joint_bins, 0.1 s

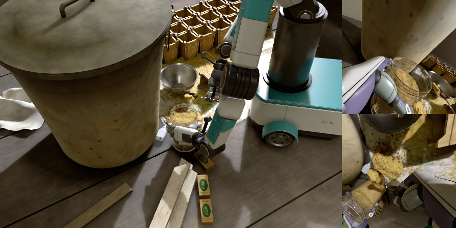R joints 24 21 -63 76 62 -18 105, 309 90 132, 7 99 -12, 8 -13 -99, 0, tips 16 41 121, 24 53 121, 6 54 123, -8 29 64, -17 31 56. L joints 34 43 -81 48 41 54 81, 388 253 134, 15 -89 -44, -98 -19 6, 93, tips 11 11 120, 22 -113 114, 3 -106 122, -13 -105 119, -28 -97 101. Torso joints 6. Camera 185 1193 1204, 18 -67 -72, -98 -21 -4

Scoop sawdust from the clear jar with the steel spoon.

128 128 128 128 129 128 128 0 128 128 128 128 128 128 128 128 128 128 128 128 128 128 128 128 128 128 128 128 128 128 249 128 128 128 128 128 128 128 128 128 128 128 128 128 128 128 128
